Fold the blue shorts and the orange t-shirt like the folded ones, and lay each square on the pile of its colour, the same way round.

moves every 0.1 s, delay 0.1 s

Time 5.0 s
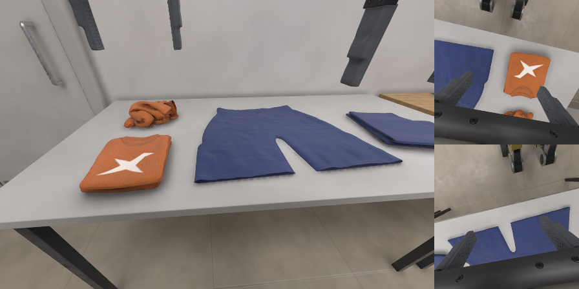C533 R557514301500600500400500494110e603479248 L471505321500600500400500493110e434472263 E496534

hold
E490501
E464504
E432508
E407511
E400512
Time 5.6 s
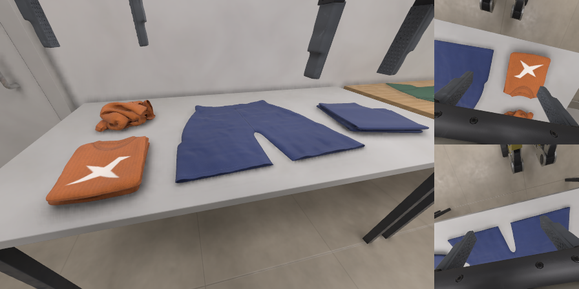C535 R538513312500600500404500471110e595478272 L450505311500600500404500470110e427472246 E483536

E414510
E445507
hold
hold
hold
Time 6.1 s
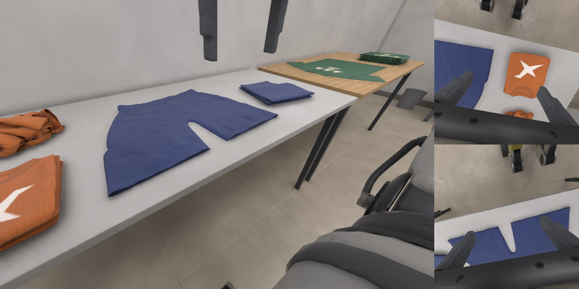C537 R511512319500600500418500443110e577478298 L427504292500600500418500443110e425471223 E465538

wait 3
E502502
E518516
E547542
E580570
E602590
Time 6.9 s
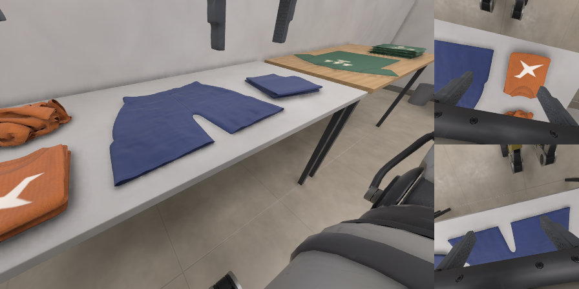C543 R521510318500600500412500453110e584475290 L434502301500600500412500453110e425468233 E472544

E606593
E590579
E559551
hold
hold
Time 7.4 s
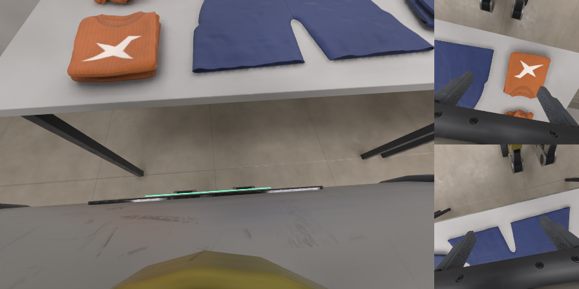C567 R561502305500600500400500499110e604467251 L476493330500600500400500498110e436460274 E499568

hold
hold
hold
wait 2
R500496500e500496500 L500496500e500496500
R500489500e500489500 L500489500e500489500
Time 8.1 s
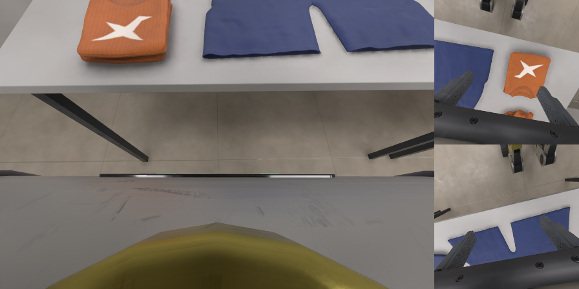C568 R562501304500600500400500501110e604467249 L478493331500600500400500501110e437460275 E500569

R500481500e499482500 L500481500e501482500
R500475500e499478500 L500475500e502480500
R500475500e499478500 L500475500e501479501
R500478500e499479500 L500478500e500479501
R500480500e500480500 L500480500e500480500
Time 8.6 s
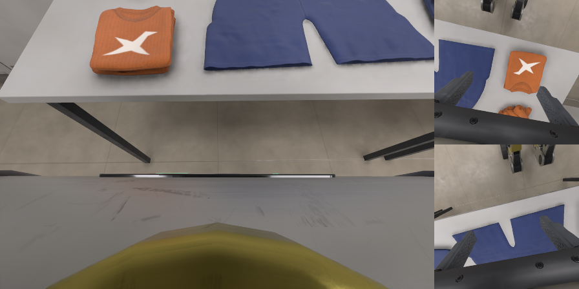C568 R562499304500600500400500501110e603466249 L478491331500600500400500501110e437460276 E500569

R500481500e500481500 L500481500e500480500
R500484500e501481500 L500484500e499480499
R500490500e503485500 L500490500e497483499
hold
hold
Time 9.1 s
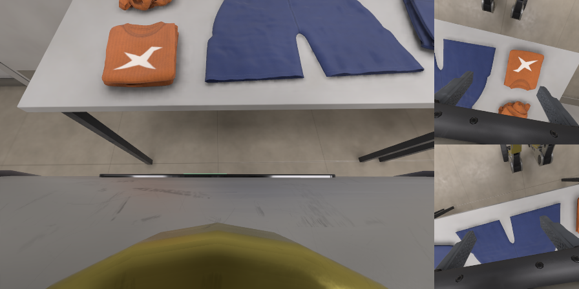C568 R562502304500600500400500501110e604467249 L478493331500600500400500501110e436460276 E500569

hold
hold
hold
R500500500 E491492
E467470
E438441
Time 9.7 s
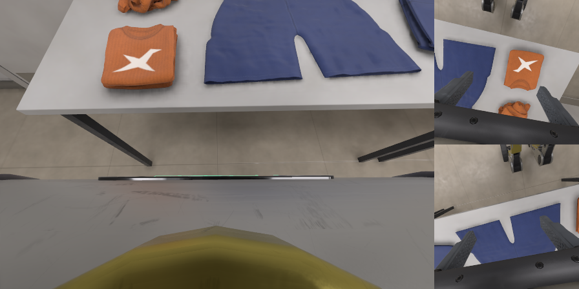C567 R561502305500600500400500499110e604467251 L476493330500600500400500499110e436460274 E499568

E416420
E415419
E436439
hold
hold
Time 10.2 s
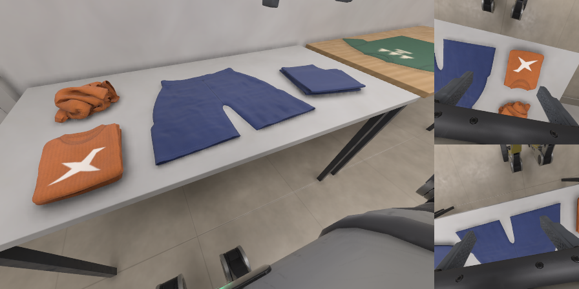C545 R528509317500600500408500460110e589475284 L440501306500600500409500460110e425468239 E476546

hold
hold
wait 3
B500500497
B500500491
B500500482
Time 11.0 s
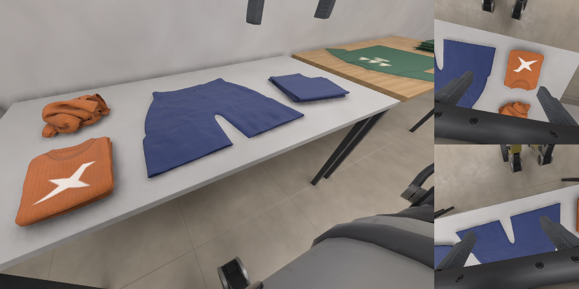C544 R527509317500600500409500458110e588475285 L439501305500600500409500458110e425468238 E475545

B500500472
R501500500 L501500501 B500500462
B500500454
B500500447
B500500441
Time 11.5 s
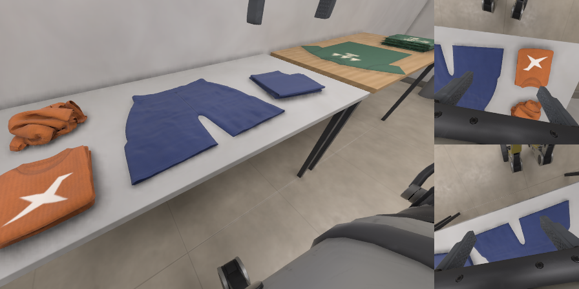C544 R527509317500600500409500458110e588475285 L439501305500600500409500458110e425468238 E475545

B500500435
B500500430
R501500499 L501500500 B500500426
B500500423
B500500421
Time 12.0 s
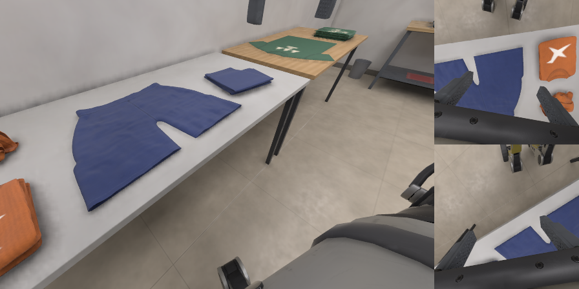C544 R527509317500600500409500458110e590475282 L439501306500600500409500458110e426468241 E475545

B500500421
B500500421
B500500423
B500500426
B500500429
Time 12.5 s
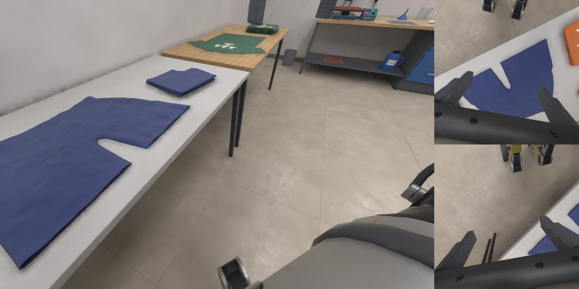C544 R527509317500600500409500458110e590475282 L439501305500600500409500458110e426468240 E475545

B500500434
B500500440
B500500447
B500500454
R499500501 L499500500 B500500462
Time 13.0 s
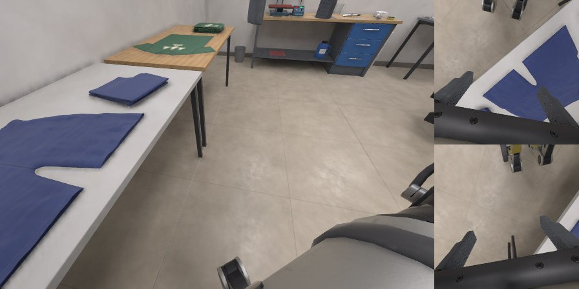C544 R527509317500600500409500458110e588475285 L439501305500600500409500458110e425468238 E475545

B500500470
R499500500 L499500499 B500500479
B500500489
B503500497
L499500500 B511500501
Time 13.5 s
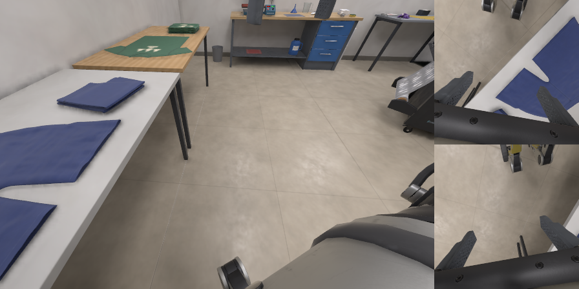C544 R527509317500600500409500458110e588475285 L439501305500600500409500458110e425468238 E475545

R499500501 B524500501
B538500500
B549500500
B556500500
B560500500
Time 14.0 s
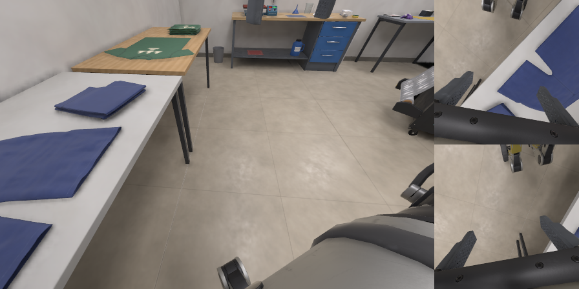C544 R527509317500600500409500458110e587475288 L439501305500600500409500458110e424468241 E475545

B560500500
B557500500
B551500500
B542500500
B530500500
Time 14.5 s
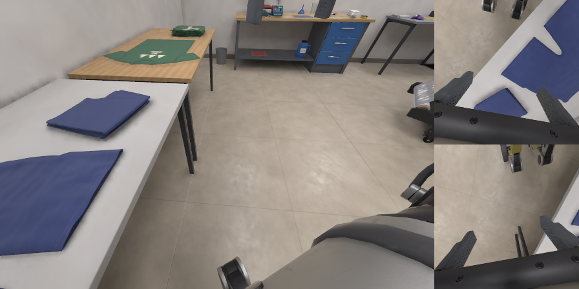C544 R527509317500600500409500458110e587475287 L439501305500600500409500458110e424468239 E475545

B517500500
hold
hold
B500500500
B503500500
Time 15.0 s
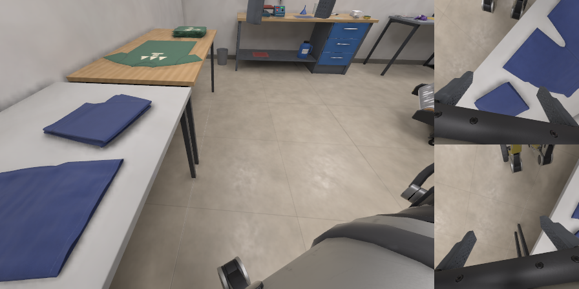C544 R527509317500600500409500458110e588475285 L439501305500600500409500458110e425468238 E475545

B504500500
B505500500
B506500500
B506500500
B507500500
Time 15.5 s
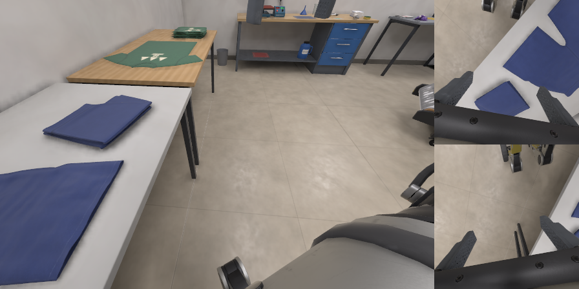C544 R527509317500600500409500458110e588475285 L439501305500600500409500458110e425468238 E475545

B508500500
B508500500
B508500500
B509500500
B510500500
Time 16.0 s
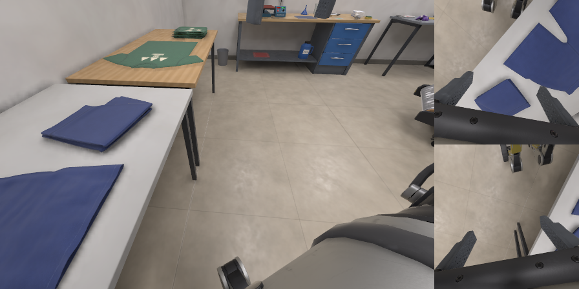C544 R527509317500600500409500458110e588475286 L439501305500600500409500458110e425468238 E475545

B510500500
B510500500
B510500500
B510500500
B511500500
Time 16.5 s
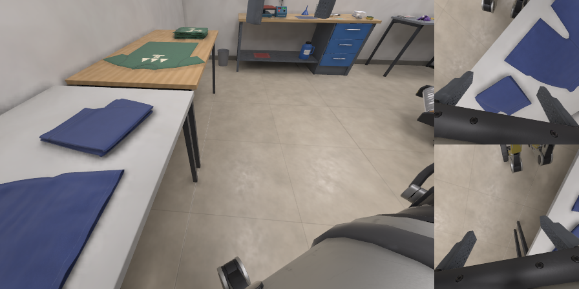C544 R527509317500600500409500458110e588475285 L439501305500600500409500458110e425468238 E475545

B511500500
B510500500
B510500500
B510500500
B510500500
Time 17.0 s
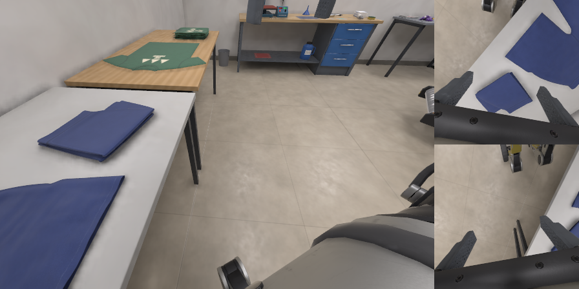C544 R527509317500600500409500458110e588475286 L439501305500600500409500458110e425468238 E475545

B509500500
B508500500
B508500500
B508500500
B507500500
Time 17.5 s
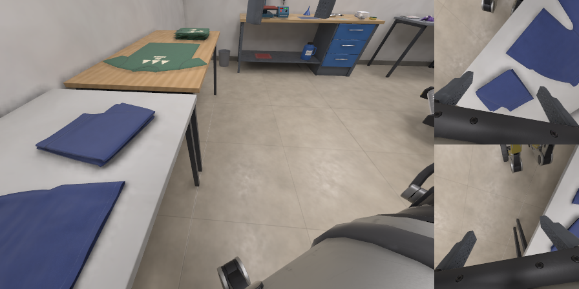C544 R527509317500600500409500458110e588475285 L439501305500600500409500458110e425468238 E475545

B506500500
B505500500
B504500500
B503500500
B503500500
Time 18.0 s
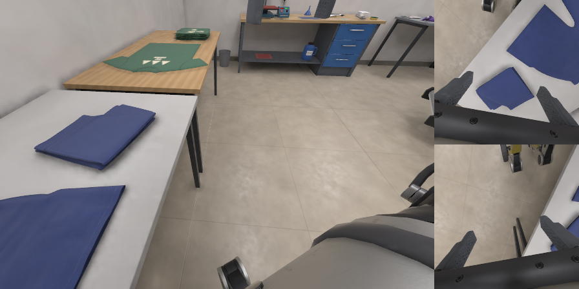C544 R527509317500600500409500458110e588475285 L439501305500600500409500458110e425468238 E475545

hold
hold
hold
hold
hold
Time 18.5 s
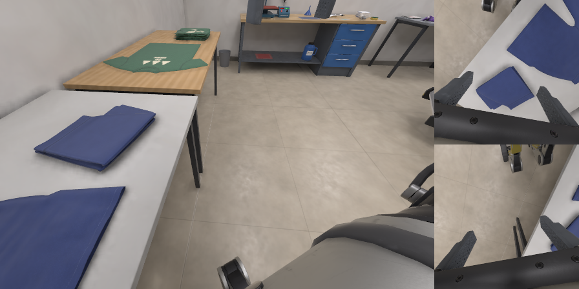C544 R527509317500600500409500458110e588475285 L439501305500600500409500458110e425468238 E475545

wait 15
E503501
E517505
E542511
E573519
E602527
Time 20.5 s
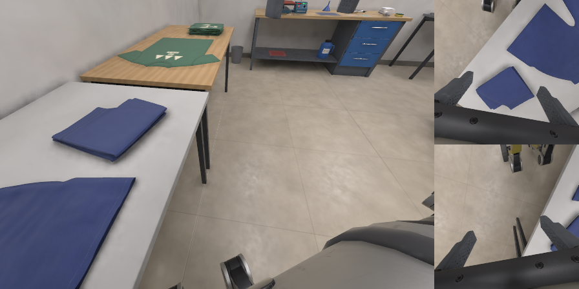C546 R540508313500600500404500472110e596474272 L451500314500600500404500472110e427467250 E484547

E627534
E646539
E656541
E659542
E652540
